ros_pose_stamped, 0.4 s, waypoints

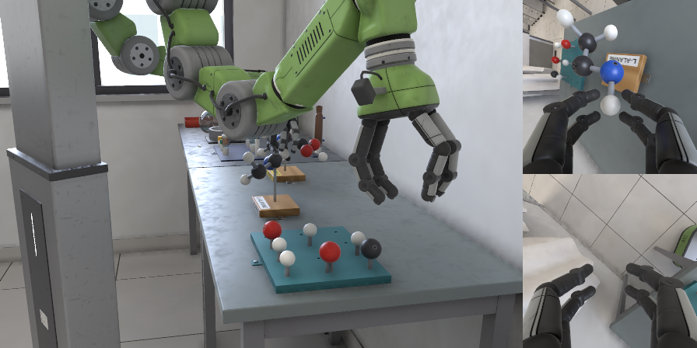R 65 -728 265, -1 -24 -97, -20 95 -24, 46, tips 18 -31 147, 18 31 146, -18 30 146, -18 -30 146. L 531 -11 126, -43 -55 -72, 21 71 -67, 29, tips 19 23 146, 18 -22 146, -18 -22 146, -18 22 146. Base. Camera -464 -1068 444, 63 73 -26, 76 -65 0
right_pose: {position: {x: 0.0648, y: -0.7284, z: 0.2654}, orientation: {x: 0.098, y: -0.988, z: 0.122, w: 0.017}}
right_gripper: {position: 0.0462}
right_thumb: {thumb_x: 0.0184, thumb_y: -0.0312, thumb_z: 0.1468}
right_index: {index_x: 0.0184, index_y: 0.0310, index_z: 0.1463}
right_middle: {middle_x: -0.0184, middle_y: 0.0302, middle_z: 0.1461}
right_ring: {ring_x: -0.0184, ring_y: -0.0302, ring_z: 0.1461}
left_pose: {position: {x: 0.5309, y: -0.0111, z: 0.1259}, orientation: {x: -0.177, y: -0.910, z: 0.334, w: 0.173}}
left_gripper: {position: 0.0294}
left_thumb: {thumb_x: 0.0192, thumb_y: 0.0235, thumb_z: 0.1464}
left_index: {index_x: 0.0184, index_y: -0.0219, index_z: 0.1461}
left_middle: {middle_x: -0.0184, middle_y: -0.0216, middle_z: 0.1460}
left_ring: {ring_x: -0.0184, ring_y: 0.0221, ring_z: 0.1463}
base: {forward: 0.0000, left: 0.0000, turn_left: 0.000}

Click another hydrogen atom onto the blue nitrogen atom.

right_pose: {position: {x: 0.0644, y: -0.7283, z: 0.2654}, orientation: {x: 0.097, y: -0.988, z: 0.122, w: 0.017}}
right_thumb: {thumb_x: 0.0184, thumb_y: -0.0314, thumb_z: 0.1468}
right_index: {index_x: 0.0184, index_y: 0.0318, index_z: 0.1467}
right_middle: {middle_x: -0.0184, middle_y: 0.0309, middle_z: 0.1457}
right_ring: {ring_x: -0.0184, ring_y: -0.0309, ring_z: 0.1457}
left_pose: {position: {x: 0.5365, y: -0.0020, z: 0.1467}, orientation: {x: -0.189, y: -0.908, z: 0.333, w: 0.171}}
left_gripper: {position: 0.0340}
left_thumb: {thumb_x: 0.0182, thumb_y: 0.0251, thumb_z: 0.1469}
left_index: {index_x: 0.0184, index_y: -0.0256, index_z: 0.1465}
left_middle: {middle_x: -0.0184, middle_y: -0.0252, middle_z: 0.1465}
left_ring: {ring_x: -0.0184, ring_y: 0.0247, ring_z: 0.1467}
base: {forward: -0.0002, left: 0.0000, turn_left: 0.000}
